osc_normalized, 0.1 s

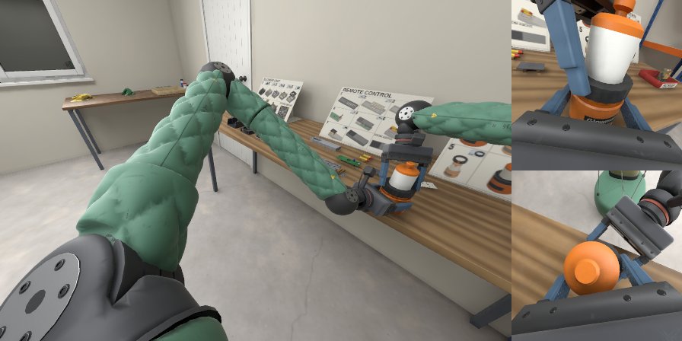R 757 36 84, -41 -20 -89, -45 89 0, 82. L 750 36 42, 84 -52 -17, -53 -85 0, 83. Base. Camera 129 63 426, 62 57 -54, 67 -74 -1

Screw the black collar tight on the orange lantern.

[-0.002, 0.000, 0.000, -0.004, -0.003, -0.292, -0.31, 0.000, 0.000, 0.000, 0.000, 0.000, 0.000, -0.33, 0.000, 0.000, 0.000]
